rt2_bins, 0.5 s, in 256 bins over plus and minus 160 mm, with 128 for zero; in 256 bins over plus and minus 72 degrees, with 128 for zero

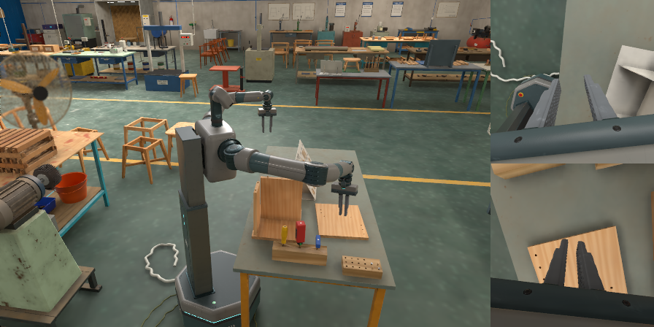R 596 -478 174, -3 -15 -99, -63 77 -9, 16. L 557 418 347, 0 0 -100, 96 -26 0, 42. Base. Camera -446 -1708 1220, 33 84 -44, 93 -37 -1

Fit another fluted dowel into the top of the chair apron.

0 131 39 100 134 125 79 223 128 128 128 128 128 128 172 128 128 128
